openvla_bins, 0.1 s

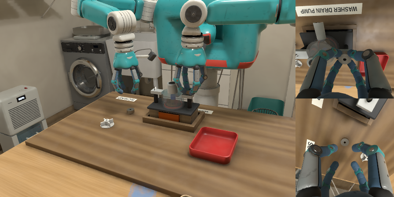R -66 -35 810, 6 92 38, -77 29 -57, 44, tips 0 -28 123, 29 0 123, 0 29 123, -28 0 123. L 124 -28 710, 2 91 41, 97 -12 22, 19, tips 0 17 123, 16 0 123, 0 -16 122, -16 0 123. Base. Camera 383, -7 -92 -38

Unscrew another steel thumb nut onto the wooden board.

128 128 128 128 128 128 88 128 128 128 128 128 128 128 128 128 128 128 128 128 128 128 127 91 111 8 128 128 128 128 128 128 128 128 128 128 128 128 128 128 128
